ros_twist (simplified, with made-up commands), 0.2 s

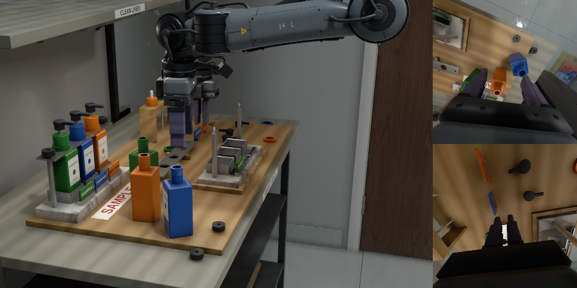R 380 -237 87, 0 0 -100, -100 -1 0, 15. L 259 240 211, 0 0 -100, -18 98 0, 72. Base. Camera -126 1246 580, 28 -90 -34, -96 -30 0

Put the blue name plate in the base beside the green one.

right_twist: {linear: {x: 0.085, y: -0.116, z: -0.043}, angular: {x: 0.00, y: 0.00, z: 0.00}}
right_gripper: {position: 0.015}
left_twist: {linear: {x: 0.000, y: 0.000, z: 0.000}, angular: {x: 0.00, y: 0.00, z: 0.00}}
left_gripper: {position: 0.072}
cmd_vel: {linear: {x: 0.000, y: 0.000}, angular: {z: 0.00}}
